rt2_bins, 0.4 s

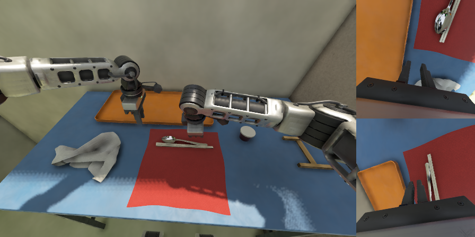R 459 -57 66, 32 -17 -93, -94 4 -33, 9. L 497 173 81, 0 0 -100, -100 2 0, 26. Base. Camera 121 4 466, 70 3 -71, 4 -100 0

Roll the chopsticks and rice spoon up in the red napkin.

0 144 84 125 153 176 139 233 128 107 116 128 128 128 196 128 128 128
